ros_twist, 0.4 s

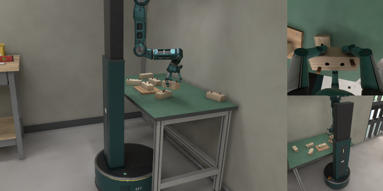R 320 -45 111, 0 -1 -100, -7 -100 1, 58, tips 0 -33 150, 25 14 149, -44 25 153. Base. Camera -498 -1733 598, 32 90 -30, 95 -32 3

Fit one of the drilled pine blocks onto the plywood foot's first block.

twist: {linear: {x: -0.098, y: 0.240, z: 0.045}, angular: {x: 0.01, y: 0.02, z: 0.00}}
gripper: {position: 0.044}
thumb: {thumb_x: 0.000, thumb_y: 0.000, thumb_z: 0.000}
index: {index_x: 0.000, index_y: 0.000, index_z: 0.000}
middle: {middle_x: 0.000, middle_y: 0.000, middle_z: 0.000}
cmd_vel: {linear: {x: 0.000, y: 0.000}, angular: {z: 0.000}}
